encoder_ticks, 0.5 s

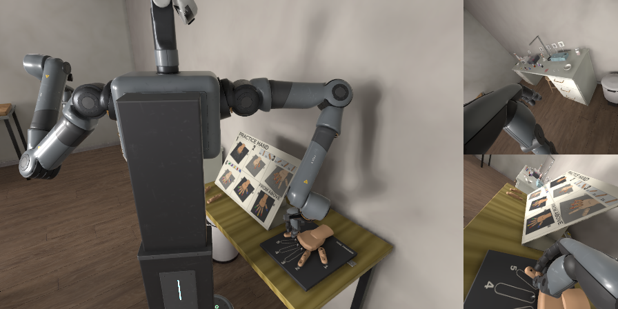R joints 3 95 -121 124 100 67 -31, -6 -407 60, 0 1 -100, 100 1 0, 8, tips 16 35 123, 25 59 124, 6 61 124, -14 42 56. L joints -6 42 46 140 63 -110 9, 373 450 441, 0 0 -100, -100 0 0, 96, tips 17 13 122, 29 -106 123, 6 -107 125, -18 -107 121. Torso joints 808. Base. Camera -716 -105 716, 91 -9 -42, -10 -99 0
2082,3131,667,3457,3186,2812,1690,8,16,35,123,25,59,124,6,61,124,-14,42,56,1984,2527,2569,3637,2766,797,2155,96,17,13,122,29,-106,123,6,-107,125,-18,-107,121,808,0,0,2048

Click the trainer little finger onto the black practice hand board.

2077,3103,675,3457,3218,2823,1669,0,21,64,110,24,43,118,6,47,118,-13,42,56,1984,2527,2569,3637,2766,797,2154,96,17,13,122,29,-106,123,6,-107,125,-18,-107,121,808,0,0,2048
